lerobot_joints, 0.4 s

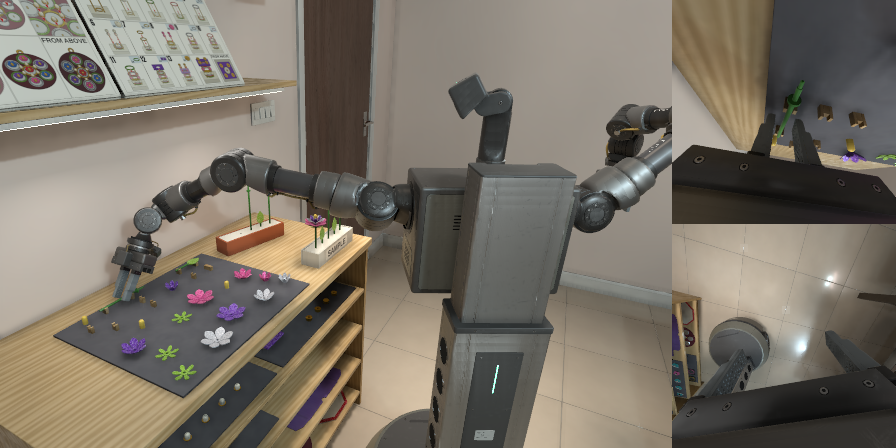R joints -5 128 3 117 -68 31 127, 361 -520 184, 0 0 -100, 0 -100 0, 110. L joints -41 110 -46 52 -44 34 -135, 61 930 31, -51 26 -82, -46 -89 0, 25. Torso joints 601. Base. Camera -932 370 654, 92 -1 -38, -1 -100 1
{"right_j1.pos": -5.0, "right_j2.pos": 127.7, "right_j3.pos": 3.4, "right_j4.pos": 117.5, "right_j5.pos": -68.2, "right_j6.pos": 31.5, "right_j7.pos": 126.5, "right_grip.pos": 100, "left_j1.pos": -41.2, "left_j2.pos": 109.9, "left_j3.pos": -45.8, "left_j4.pos": 52.1, "left_j5.pos": -44.0, "left_j6.pos": 34.4, "left_j7.pos": -135.1, "left_grip.pos": 23, "t1.pos": 601.1, "forward.pos": 0.0, "left.pos": 0.0, "turn_left.pos": 0.0}

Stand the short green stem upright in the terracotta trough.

{"right_j1.pos": -5.0, "right_j2.pos": 127.7, "right_j3.pos": 3.4, "right_j4.pos": 117.5, "right_j5.pos": -68.2, "right_j6.pos": 31.5, "right_j7.pos": 126.6, "right_grip.pos": 100, "left_j1.pos": -42.8, "left_j2.pos": 109.4, "left_j3.pos": -44.5, "left_j4.pos": 51.8, "left_j5.pos": -43.6, "left_j6.pos": 34.1, "left_j7.pos": -134.6, "left_grip.pos": 23, "t1.pos": 601.1, "forward.pos": 0.0, "left.pos": 0.0, "turn_left.pos": 0.0}
